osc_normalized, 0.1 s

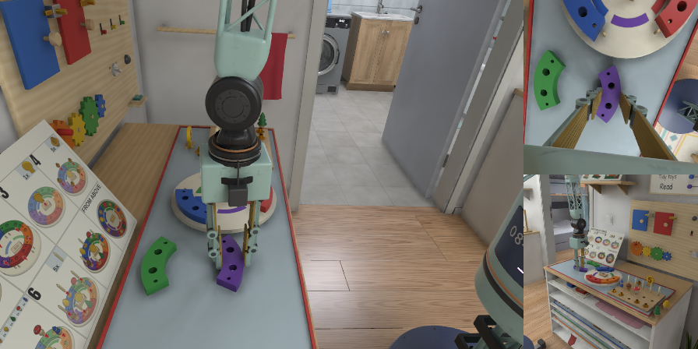R 673 -85 39, 0 0 -100, -99 -13 0, 44. Base. Camera 669 435 557, -7 -85 -52, -100 5 6

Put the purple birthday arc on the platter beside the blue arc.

[0.000, 0.000, 0.031, 0.000, 0.000, 0.000, 0.60, 0.000, 0.000, 0.000]
